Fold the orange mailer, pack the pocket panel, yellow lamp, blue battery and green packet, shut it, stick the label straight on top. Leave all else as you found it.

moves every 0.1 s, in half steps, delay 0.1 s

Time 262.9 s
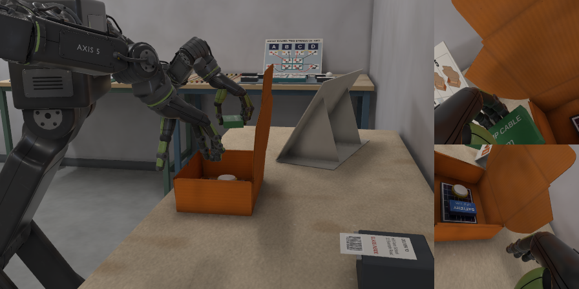C515 R482566471500600500580500560096t515490624i521603625m504604625r487605622l472604603e411498403 L507569572500600500400500501049t515486624i521422625m504422625r487423621l472425609e454545642

L476518399500512500500e539528421
L476518399500512500500e535524419
L478520399498512500500e529522419
L478520399498512500500e523520417
L476518399500512500500e519516417
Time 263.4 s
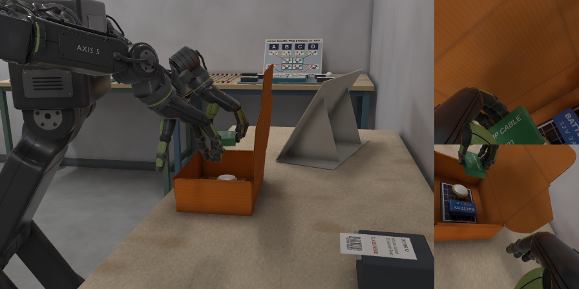C515 R481566470500600500580500560096t515490624i521603625m504604625r487605622l472604603e411498403 L501574544499600500401499512049t515486624i521422625m504422625r487423621l472425609e465552620

L478516407500512498500e515512423
L486510443
L493502484498502500500i500514498m500508499l501500500
hold
hold
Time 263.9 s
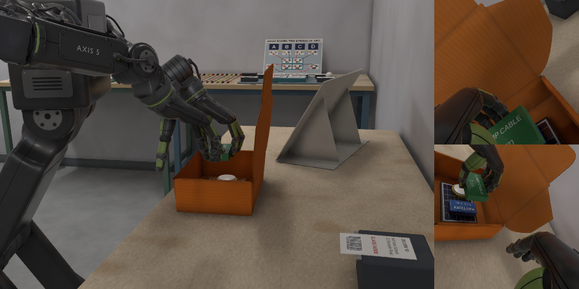C515 R481566470500600500580500560096t515490624i521603625m504604625r487605622l472604603e411498403 L497578527500600500402500519049t515486624i521422625m504422625r487423621l473425609e468555605

hold
hold
hold
Lt500474495m500507498l499501500
hold
hold
